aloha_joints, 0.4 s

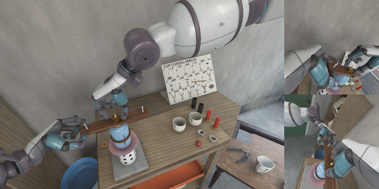R joints 122 30 -109 100 88 -42 25, 717 63 330, -1 1 -100, 66 75 0, 24, tips 21 27 153, 22 90 155, 9 54 92. L joints 47 31 -11 88 94 -70 22, 749 165 291, -25 -89 -37, -96 27 0, 20, tips 25 -30 133, 26 -85 135, 9 -56 79. Torso joints 533. Camera 374 142 652, 69 -41 -59, -57 -82 -10
[0.822, 0.538, -0.196, 1.541, 1.646, -1.216, 0.382, 0.16, 0.025, -0.030, 0.133, 0.026, -0.085, 0.135, 0.009, -0.056, 0.079, 2.123, 0.520, -1.911, 1.738, 1.544, -0.736, 0.438, 0.20, 0.021, 0.027, 0.153, 0.022, 0.090, 0.155, 0.009, 0.054, 0.092, 0.533]

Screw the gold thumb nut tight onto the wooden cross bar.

[0.820, 0.536, -0.197, 1.537, 1.646, -1.215, 0.380, 0.03, 0.025, -0.039, 0.130, 0.028, -0.073, 0.131, 0.009, -0.056, 0.079, 1.961, 0.520, -1.722, 1.566, 1.970, -0.876, -0.441, 0.21, 0.021, 0.027, 0.153, 0.022, 0.089, 0.154, 0.009, 0.054, 0.092, 0.534]
